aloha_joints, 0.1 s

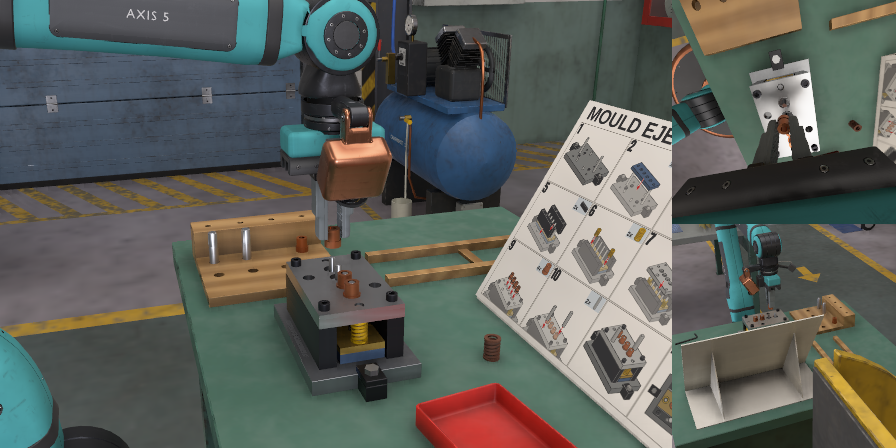R joints -4 -27 124 0 83 92, 382 22 144, -1 1 -100, 100 2 -1, 16. Camera 170 -744 431, 26 91 -34, 96 -27 -1
[-0.063, -0.467, 2.163, 0.006, 1.450, 1.611, 0.14]

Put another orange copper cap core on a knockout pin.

[-0.036, -0.460, 2.177, -0.004, 1.428, 1.585, 0.00]
